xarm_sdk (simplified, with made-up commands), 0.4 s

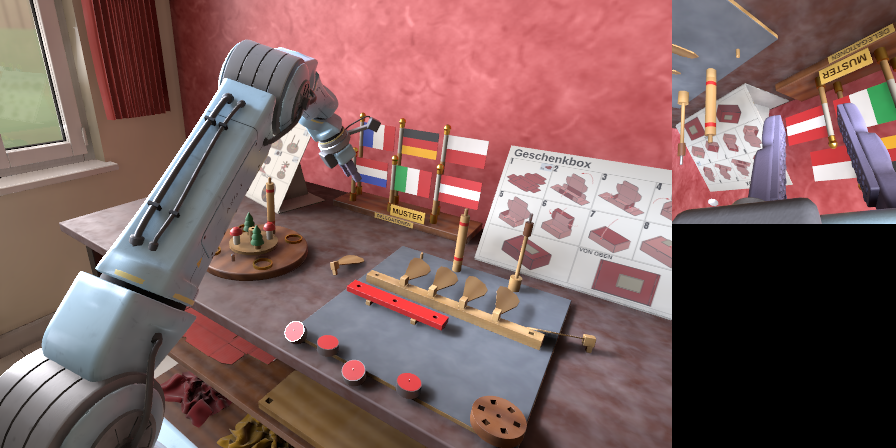R 745 174 214, 48 -25 -84, 46 89 0, 34. Base. Camera -16 -336 500, 74 54 -41, 60 -80 3
arm.set_servo_cartesian([745.0, 173.6, 213.5, 179.8, 33.0, 152.4])
arm.set_gripper_position(406)
base.move(0.0, 0.0, 0.0)

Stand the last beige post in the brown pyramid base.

arm.set_servo_cartesian([773.0, 76.0, 210.4, 179.9, 33.2, 147.2])
